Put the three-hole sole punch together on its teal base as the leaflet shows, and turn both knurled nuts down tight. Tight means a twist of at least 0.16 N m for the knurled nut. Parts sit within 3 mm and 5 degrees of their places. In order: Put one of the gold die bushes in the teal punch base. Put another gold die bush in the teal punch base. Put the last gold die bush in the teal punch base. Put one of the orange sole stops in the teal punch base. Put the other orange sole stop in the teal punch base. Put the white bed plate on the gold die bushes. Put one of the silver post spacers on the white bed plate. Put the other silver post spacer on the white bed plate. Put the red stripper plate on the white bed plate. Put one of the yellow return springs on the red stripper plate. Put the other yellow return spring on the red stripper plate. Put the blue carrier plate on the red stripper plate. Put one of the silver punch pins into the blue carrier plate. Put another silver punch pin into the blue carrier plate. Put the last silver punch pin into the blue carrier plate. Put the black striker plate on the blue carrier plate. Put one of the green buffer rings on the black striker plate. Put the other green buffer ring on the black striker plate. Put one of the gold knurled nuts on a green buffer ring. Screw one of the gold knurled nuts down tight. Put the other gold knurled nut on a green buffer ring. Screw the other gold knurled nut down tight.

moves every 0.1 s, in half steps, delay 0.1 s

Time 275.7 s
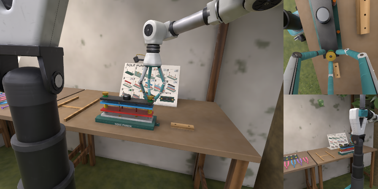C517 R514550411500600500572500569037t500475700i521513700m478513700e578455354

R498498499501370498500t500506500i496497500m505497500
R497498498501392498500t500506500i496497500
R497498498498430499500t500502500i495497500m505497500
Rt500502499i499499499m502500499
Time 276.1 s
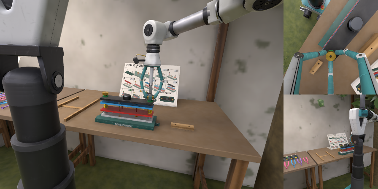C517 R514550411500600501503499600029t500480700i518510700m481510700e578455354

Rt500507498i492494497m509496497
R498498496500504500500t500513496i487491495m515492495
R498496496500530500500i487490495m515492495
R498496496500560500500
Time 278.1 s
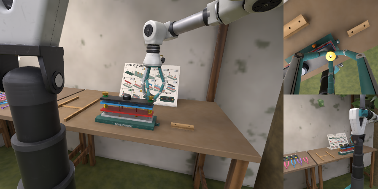C517 R514551411500600500510500400025t500481699i516510699m483510699e578456354

R497496498500652500500t500511496i487491495m511489495
R497496498500652500500
R498496499500650500500
R498496499500650500500t500512497
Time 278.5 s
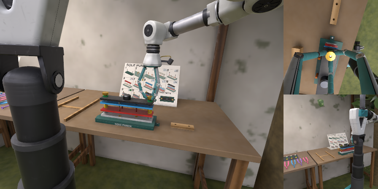C517 R514551411500600500438500421025t500481699i516509699m483509699e578456354

R498496499500650500500
R498496499500648500500
R498496499500632500500t500513496i487491495m512489495e501488498
R498496499500608500500t500512497i488491496
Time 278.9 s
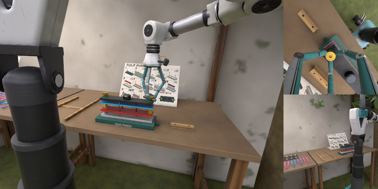C517 R514551411500600500400500495025t500481699i516510699m483509699e578456353

R499496497500570500500
R498496496i488491495m511489495
hold
Ri486491495m512489495
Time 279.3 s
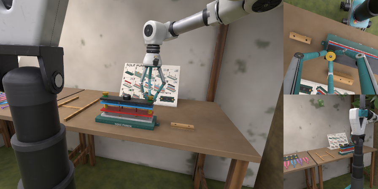C517 R514551411500600500410500543025t500481699i516510699m483509699e578455354

Ri488491495m511489495
hold
Rt500506498i494495498m506494498
Rt500499500i500500501m501500500
Ri501500500m499500500
Rt500499500i501501500m499501500
R498498499501484498500t500498500i502501499m499500499
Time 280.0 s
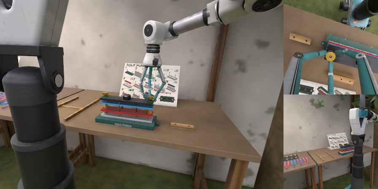C517 R514551411500600500410500544029t500479700i517511700m481511700e578455354

R498498499501458498500t500497500i502501500m498501500
R497498498500422500500t500497500i503501500m497501500
R497498498500388500500t500498500m498501500
R497498498500366500500
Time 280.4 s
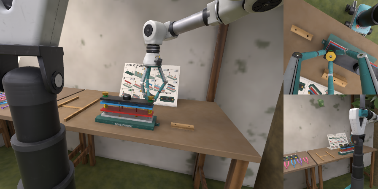C517 R514551411500600500402500517035t500476700i520512699m479512700e578455354

R498498499501354498500
R498498499501352498500i501500500
R497498498499350497500
R497496498498350499500m500501500
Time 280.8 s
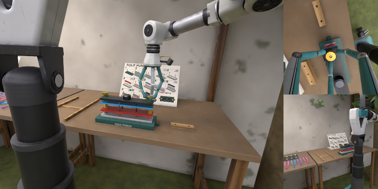C517 R514551411500600500420500439036t500475700i521512700m479512699e578455354

R497496498498350499500
R498496499500350500500
R498498499500350500500
R497498498500350500500
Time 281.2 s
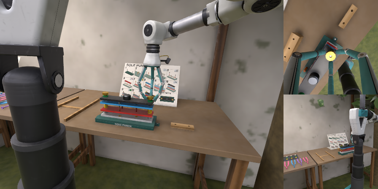C517 R514551411500600500494500400037t500475700i522512700m479513699e578456354

R497498498500350500500
R497498498500348500500
R497498498500348500500
R498498499500350500500
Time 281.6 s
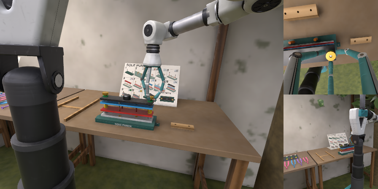C517 R514551411500600500580500440037t500475700i522512700m479513699e578456354

R498498499500350500500
R498498499500350500500
R497498498500350500500
R497498498500350500500
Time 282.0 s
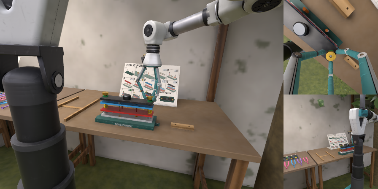C517 R514551411500600500599500511037t500475700i522512700m479513699e578456354

R497496498500350500500
R497496498500350500500
R498498499500350500500
R498498499500360500500t500505500i495498500m504497500e501488498
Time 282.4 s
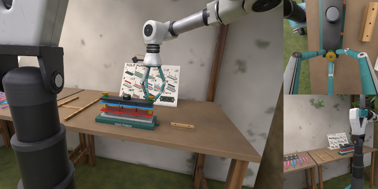C517 R514551411500600500556500583037t500475700i522512700m479513699e578455354

R498498499500378500500
R497498498501410498500t500505500i495498500m504497500
R497498498501448498500t500501500i496497500m504498500
Rt500502499i499499499m502500499
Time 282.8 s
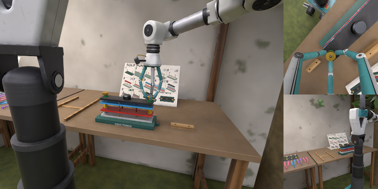C517 R514551411500600500493500600028t500479700i517511700m481510700e578455354

Rt500507498i492494497m509497497
R497498498500516500500t500513496i485490494m516493494
R497498498500544500500t500516495i481488493m520491493
R497496498500578500500m520491493
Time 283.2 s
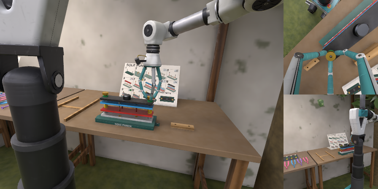C517 R514551411500600500493500600025t500481699i516510699m483509699e578455354

R497496498500612500500i481488492
R497496498500634500500t500510497i486492495m513494496
R497496498500646500500
R497496498502650501500
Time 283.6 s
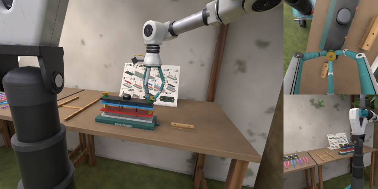C517 R514551411500600500553500585025t500481699i517510699m483509699e578455354

R497498498502650501500
R498498499502650501500
R498498499500650500500
R498496499500650500500
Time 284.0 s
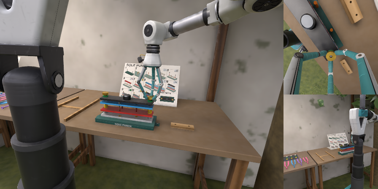C517 R514551411500600500599500515025t500481699i517510699m483509699e578455354

R498496499500650500500t500511497i484491495
R498496499500652500500m514493495
R498498499500652500500
R498498499500652500500t500510497i485492495m513494496
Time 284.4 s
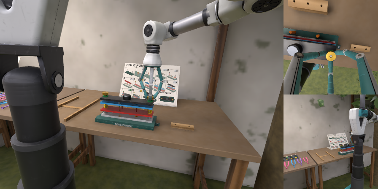C517 R514551411500600500568500426025t500481699i517510700m484509699e578456354

R499498497500650500500e502486497
R498496496500650500500
R498496496500650500500
R498498496500652500500t500511497i484492494m514493495
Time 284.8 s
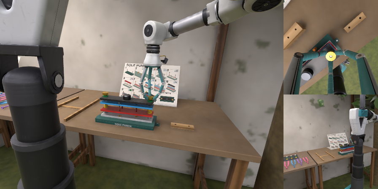C517 R514551411500600500499500400025t500481699i517510700m483509699e578455354

R498498496500652500500t500512496i482491493m516492494
R498498496500650500500t500511497i484492494m514494495
R498496496500650500500t500512496i483491493m516493494
R497496498500650500500t500514496i481489493m518492494
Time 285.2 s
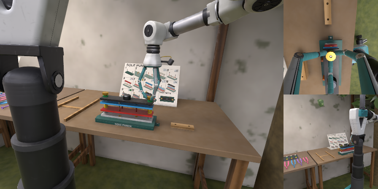C517 R514551411500600500416500445025t500481699i516510699m483509699e578455354

R497496498500652500500t500515495i480489492m519491493
R497498498500640500500
R497496498500622500500
R497496498500588500500t500512497i483490494m517493495
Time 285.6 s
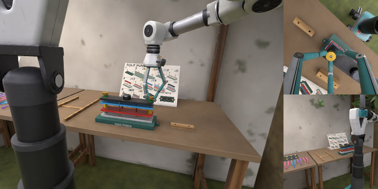C517 R515551411500600500401500515025t500481699i516510699m483509699e578456354

R497496498500552500500t500509498i486492495m514495496
hold
hold
Rt500510497
